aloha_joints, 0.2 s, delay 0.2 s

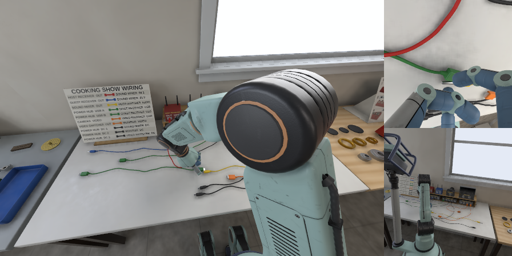R joints -31 20 110 -28 58 149, 357 135 22, -5 -39 -92, -15 -91 39, 23, tips 0 28 102, 13 8 133, -13 8 133. Torso joints 164. Base. Head -8 45. Camera 61 199 596, 70 -10 -71, -14 -99 0
[-0.542, 0.356, 1.927, -0.490, 1.017, 2.605, 0.16, 0.000, 0.028, 0.102, 0.013, 0.008, 0.133, -0.013, 0.008, 0.133, 0.164, 0.000, 0.000, 0.000, -0.139, 0.786]

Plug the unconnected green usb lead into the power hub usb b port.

[-0.545, 0.370, 1.920, -0.483, 1.007, 2.614, 0.16, 0.000, 0.028, 0.102, 0.013, 0.008, 0.132, -0.013, 0.008, 0.133, 0.164, 0.000, 0.000, 0.000, -0.139, 0.788]
